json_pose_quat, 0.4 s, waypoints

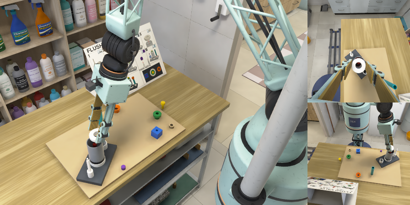R 493 355 200, 7 32 -95, 98 -21 0, 57. Camera -122 676 946, 53 -52 -67, -68 -74 3
{"arm": {"position": [0.493, 0.355, 0.200], "rotation": [0.102, -0.767, -0.621, -0.129], "gripper": 0.057}}

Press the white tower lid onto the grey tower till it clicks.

{"arm": {"position": [0.496, 0.362, 0.191], "rotation": [0.109, -0.778, -0.603, -0.139], "gripper": 0.047}}
